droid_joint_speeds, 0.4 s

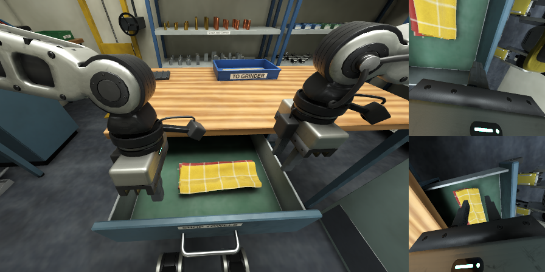R joints 126 57 -110 133 -69 85 -19, 307 -192 866, 0 1 -100, -100 0 0, 36. L joints 120 32 -106 130 122 -75 -1, 247 83 846, -20 0 -98, -98 0 20, 0. Torso joints 237. Base. Head -3 43. Camera 123 -4 1116, 73 -4 -68, -5 -100 0

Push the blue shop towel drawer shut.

[0.21, 0.09, 0.01, -0.11, 0.18, 0.17, -0.18, 0.55, -0.12, -0.08, 0.07, 0.15, 0.35, 0.10, 0.12, 1.00, -0.003, 0.000, 0.000, 0.000, 0.00, 0.00]
